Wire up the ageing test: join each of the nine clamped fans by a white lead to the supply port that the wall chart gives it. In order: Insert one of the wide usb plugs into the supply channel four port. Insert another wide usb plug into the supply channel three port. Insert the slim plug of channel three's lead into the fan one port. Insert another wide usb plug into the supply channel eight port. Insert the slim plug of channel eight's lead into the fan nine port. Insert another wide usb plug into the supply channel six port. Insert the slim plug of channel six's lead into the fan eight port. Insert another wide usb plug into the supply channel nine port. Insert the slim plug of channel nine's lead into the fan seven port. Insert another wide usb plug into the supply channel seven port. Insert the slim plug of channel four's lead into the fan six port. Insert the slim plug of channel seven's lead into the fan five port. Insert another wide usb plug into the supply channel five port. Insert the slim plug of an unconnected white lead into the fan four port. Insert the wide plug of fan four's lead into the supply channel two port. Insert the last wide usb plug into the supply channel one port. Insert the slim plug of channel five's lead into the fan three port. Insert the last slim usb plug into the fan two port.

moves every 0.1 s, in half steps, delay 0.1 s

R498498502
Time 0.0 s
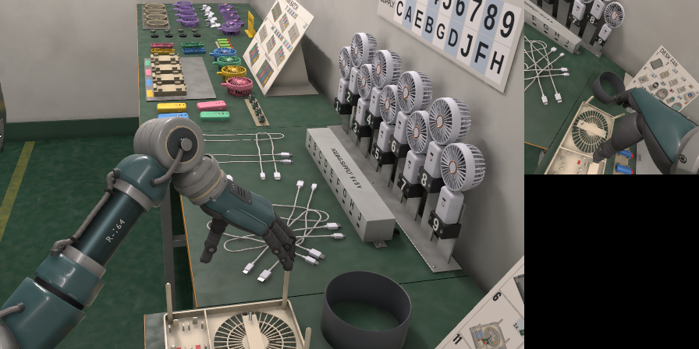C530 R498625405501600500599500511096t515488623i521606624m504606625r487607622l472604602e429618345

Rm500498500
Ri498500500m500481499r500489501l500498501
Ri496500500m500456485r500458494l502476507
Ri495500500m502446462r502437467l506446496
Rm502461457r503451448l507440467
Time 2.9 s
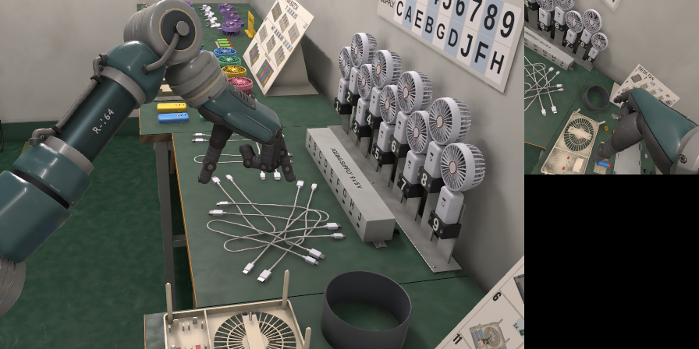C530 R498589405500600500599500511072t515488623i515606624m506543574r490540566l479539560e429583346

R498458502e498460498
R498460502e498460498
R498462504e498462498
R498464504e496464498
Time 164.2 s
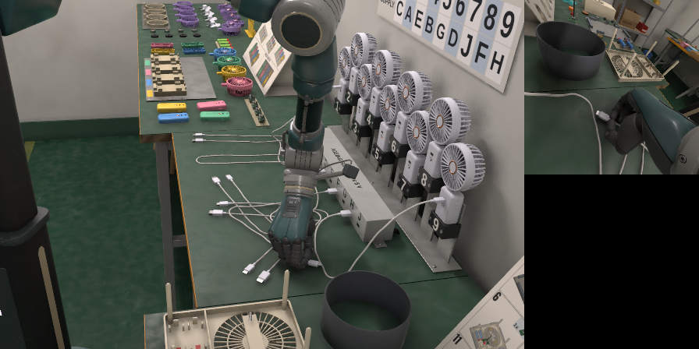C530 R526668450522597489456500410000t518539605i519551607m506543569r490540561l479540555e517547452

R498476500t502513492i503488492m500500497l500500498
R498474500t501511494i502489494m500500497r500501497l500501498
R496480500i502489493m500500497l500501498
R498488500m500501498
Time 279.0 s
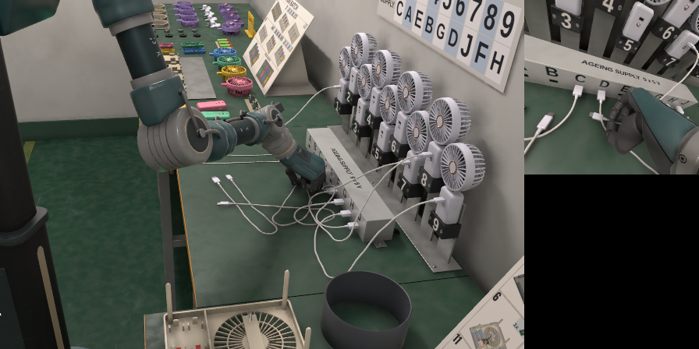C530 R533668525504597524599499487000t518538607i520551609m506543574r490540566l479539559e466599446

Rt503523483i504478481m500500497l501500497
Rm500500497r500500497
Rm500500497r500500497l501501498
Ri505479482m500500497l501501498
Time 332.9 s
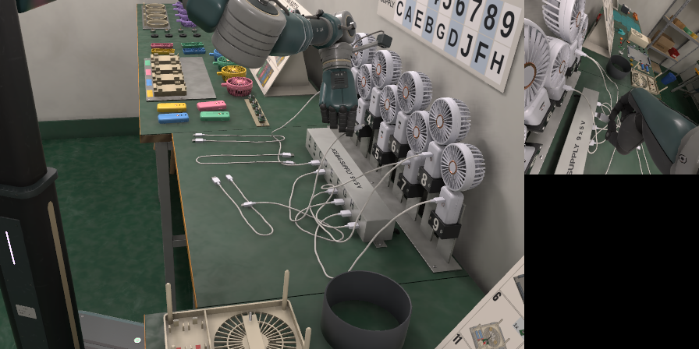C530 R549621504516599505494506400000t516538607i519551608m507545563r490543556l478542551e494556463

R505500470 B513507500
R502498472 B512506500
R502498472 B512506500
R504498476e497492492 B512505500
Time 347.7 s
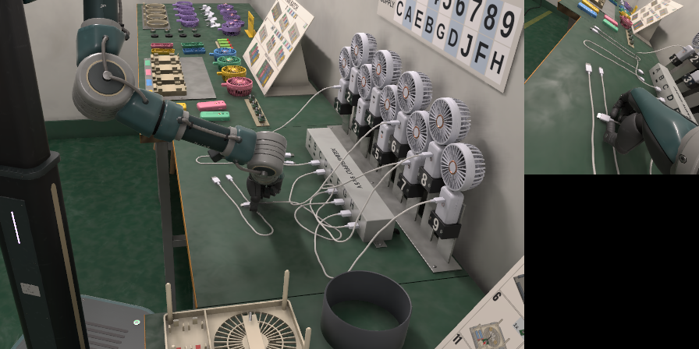C530 R501667499492600502509499600000t517536607i519557609m506543574r490540566l479539559e433585464

R498498502t501507496i501492496m500500497r500500497l500500497
R498492502i501492496m500500497l501500497
R498484502t501509496i502491495m500500497r500500497
R500478502t501510495i502490494m500500497r500500497l501501498
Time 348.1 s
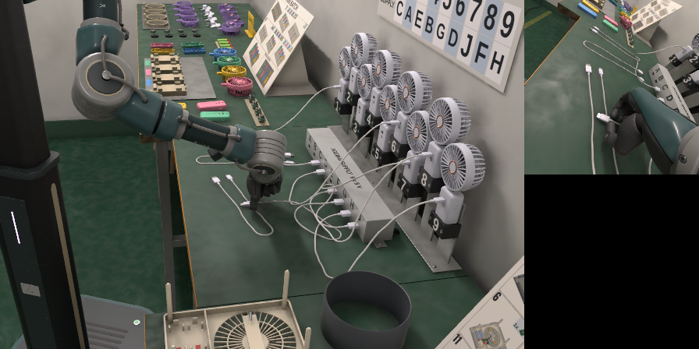C530 R501666499492600502509499600000t518535606i519556608m506543571r490540563l479539557e432585464

R500476502t501511495i502489494m500500497l500500498
R498476502t501511494i502489493m500500497r500500497l500500498
R498476502m500500497l500501498
R498484502m500500497r500501497l500501498
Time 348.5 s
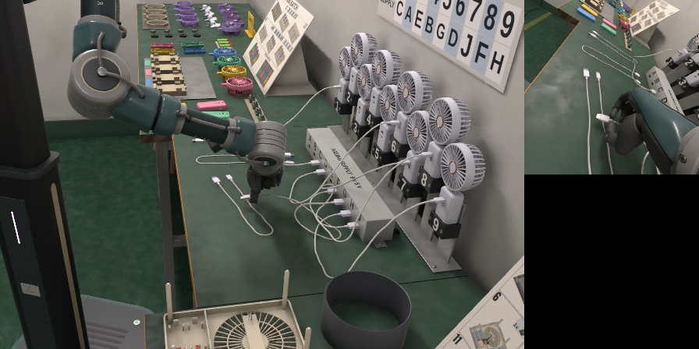C530 R501661499492600502509499600000t518535606i520556609m506543567r490540560l479540554e431583462

hold
Rt501510495i500492496m500501498r500501498l500501498
Rt500498503i498502504m500500509r500499508l500499507
Rt500501503i499500503m500500510
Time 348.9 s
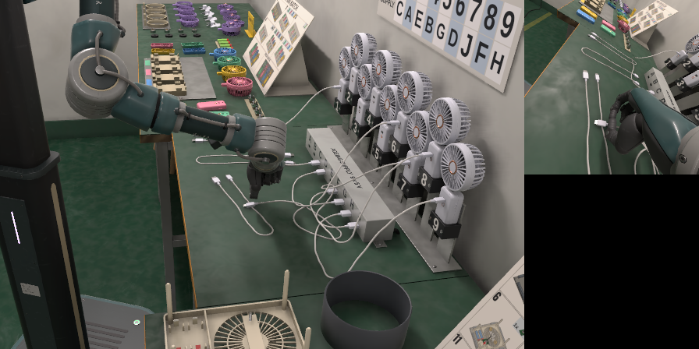C530 R501659499492600502509499600000t518540604i521551605m506544564r490541557l478541552e431582461

Rt500503502i499500502
Rt500503498i500496498
Rt502510493i502490493m500500497r500500498l501500498
Rt501505497i501494497r500500497
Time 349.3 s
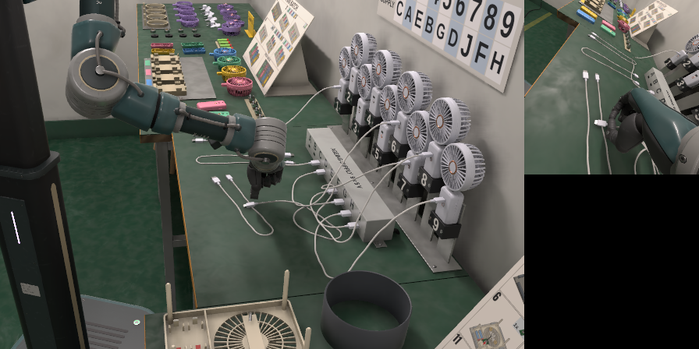C530 R501659499492600502509499600000t517540606i519551608m506543574r490540566l478539559e431582461

Rt500502499i500498499
Rt500500499i500501500
Rt500495500i499507500m500500502r500500501l500500501
Rt501491501i499511500r500500502l500500502
Ri499510500m500500502
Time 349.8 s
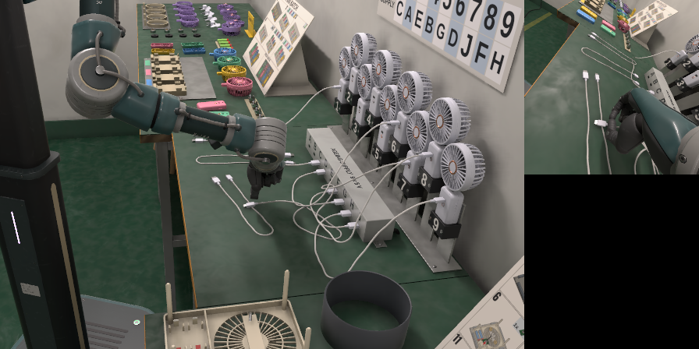C530 R501659499492600502509499600000t517539606i519553607m506543571r490540563l479539557e431582461

Rt500496500m500500502r500500502
hold
R502502502500496502500
R508506503500490504500
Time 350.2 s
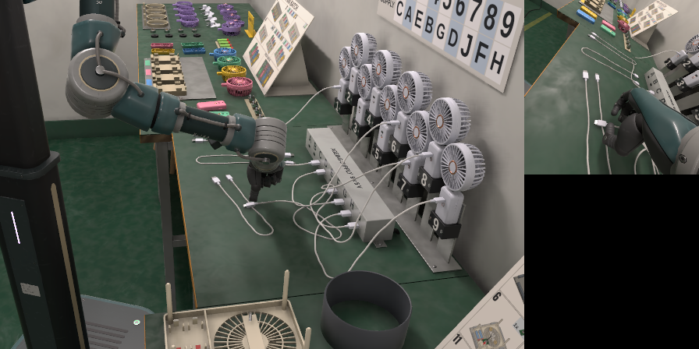C530 R501659499492600502509499600007t518532607i518563608m506543574r490540566l479539559e431582461

R514512503499482506500
R520516504499474508500
R518514504499476506500
R514508503500482504500
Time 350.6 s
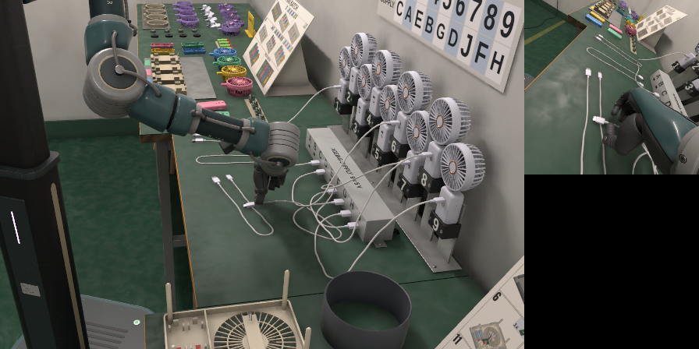C530 R503662499488599500497499600007t517532606i518563608m506543574r490540566l479539559e440582463

R504504502500490504500
hold
hold
hold
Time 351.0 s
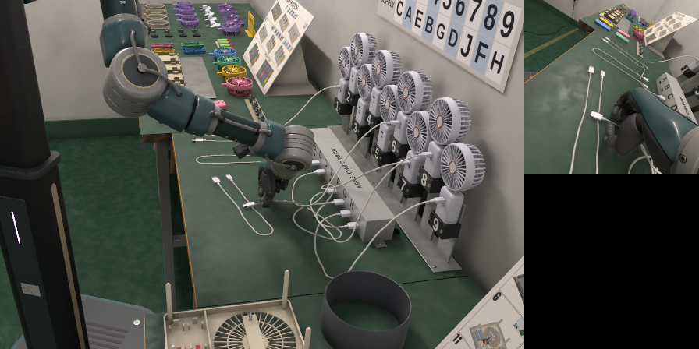C530 R505663499485599499488499599007t517532606i518563608m506543574r490540566l479539559e446582465

R498500502498500498500
R494502501498502496500
R490504501501502494500
R490504501501502492500
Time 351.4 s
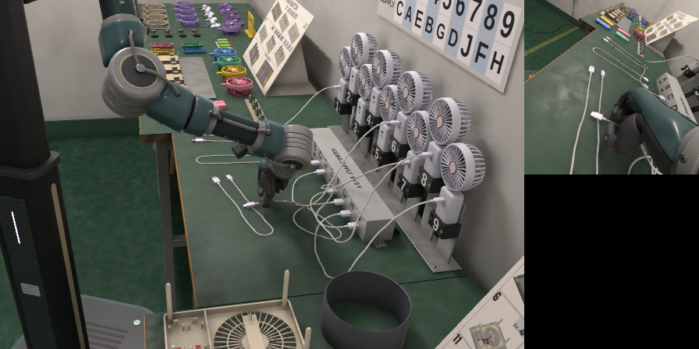C530 R505664499487599499489500599007t517532606i518563608m506543574r490540566l479539559e445582465

R490504501501502492500
R490504501501502492500
R490506501501502494500
R494506503
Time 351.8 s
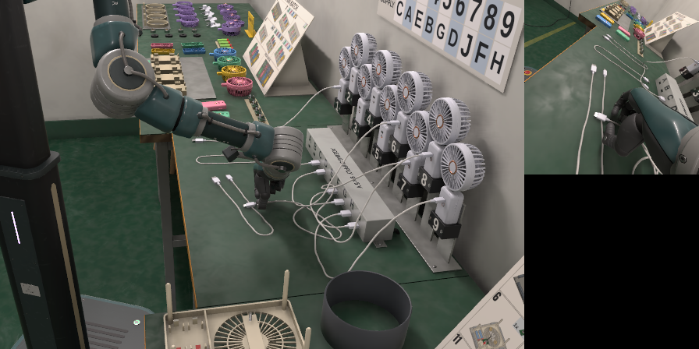C530 R503665499492600500490499600007t517532606i518563608m506543574r490540566l479539559e440583464

R498508504
R500508502
R498508502
R498506502
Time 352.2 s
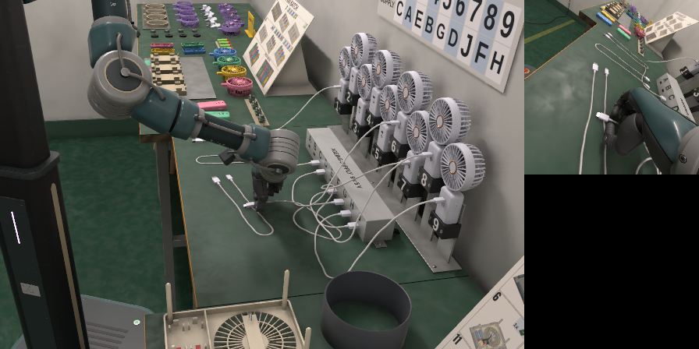C530 R503666499493600500491499600007t517532606i518563608m506543574r490540566l479539559e440584465

R498506502
R498504502
R498504502
hold
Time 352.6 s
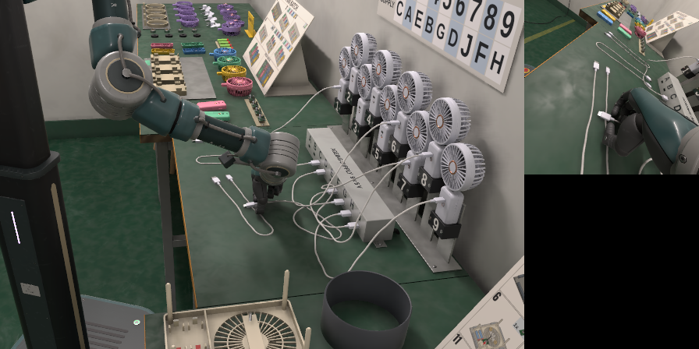C530 R503668499493600500491499600007t517532606i518563608m506543574r490540566l479539559e440584465

hold
Ri500499500
hold
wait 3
Rt500500501
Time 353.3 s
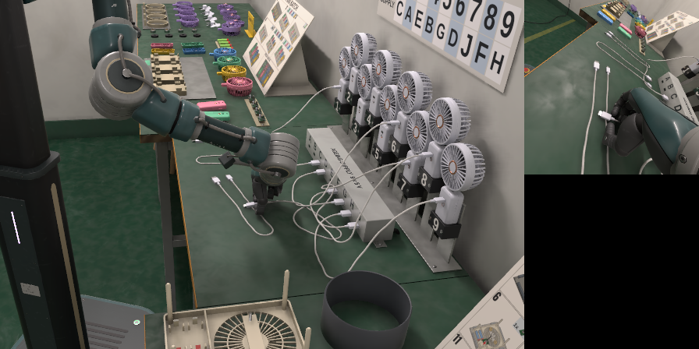C530 R503668499493600500491500600006t517532606i518562608m506543574r490540566l479539559e440584465

R500498502
R498494502
R498492502t500505500i500495500
hold
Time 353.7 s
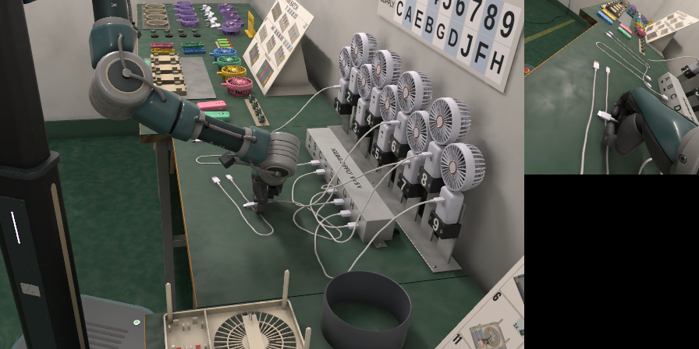C530 R503668499493600500491499600006t517532607i518562608m506543574r490540566l479539559e440584465

Ri500495500
Ri501495500
Ri501495500
Rt501503497i501494497m500500499r500501499
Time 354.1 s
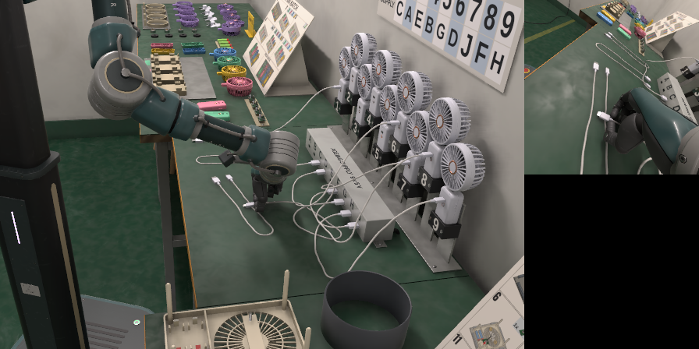C530 R503667499493600500491499600000t517536607i518557608m506543574r490540566l479539559e440584465

Rt502512491i503488491m500500497r500500497l500500498
Rt503520486i504483485
R498496502t502518488i504484487m500500497r500500497l501500497
R498488504t501516491i503485490m500500497r500500497
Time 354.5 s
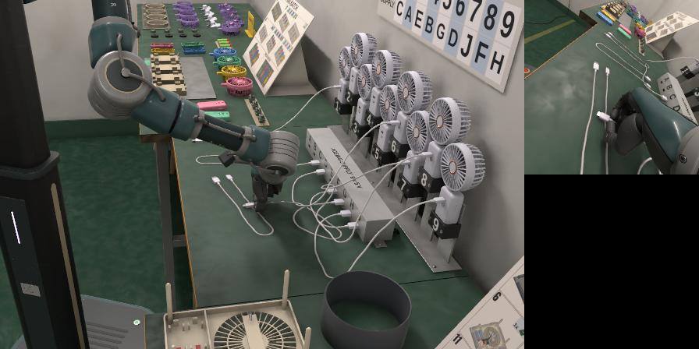C530 R503667499493600500491499600000t518535606i518556608m506544572r491540564l479539558e439584465

R498482504t501512494i503488493m500500497r500500497l501501498
R500478502m500500497r500500497l500500498
R500476502m500500497r499500497l500500498
R498474504
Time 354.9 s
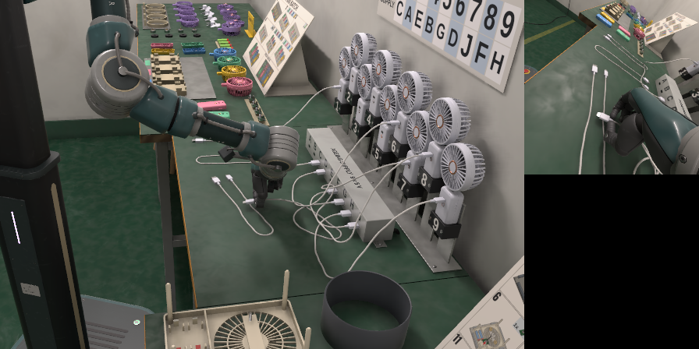C530 R503664499493600500491500600000t517535606i518556609m507544568r491540560l479540555e439583463

R498478502m500500497r500501498l500501498
hold
hold
Rm500501498r499501499l500501499
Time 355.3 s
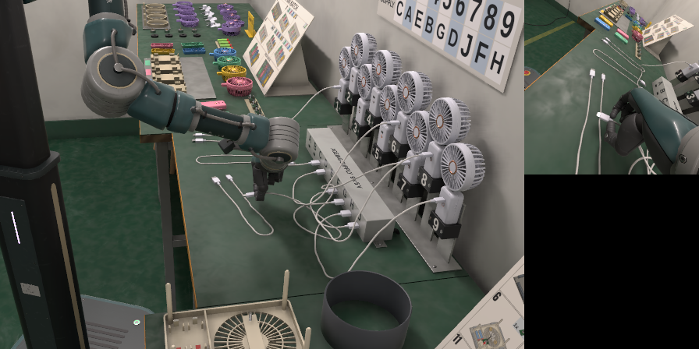C530 R503660499493600500491500600000t517535606i518556609m507544565r490540558l479541552e438581462

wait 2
Rr500502499l500500499
R502502502500500502500
R508506503499500506500
R520512506497500512500
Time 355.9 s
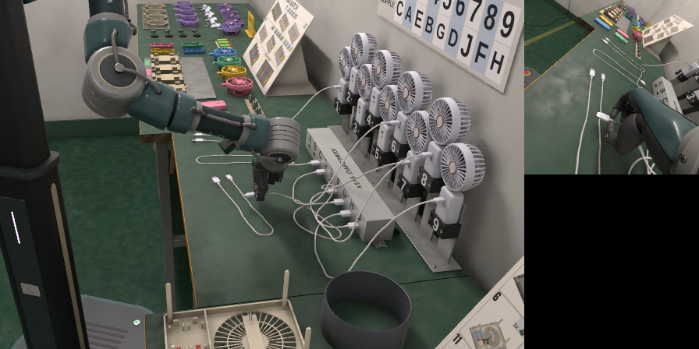C530 R503660499493600500491499600000t517535606i518556609m507545563r490543556l478542551e438581462

R530520507496500518500
R530522505498500518500
R522516504499500514500
R512510503499500508500
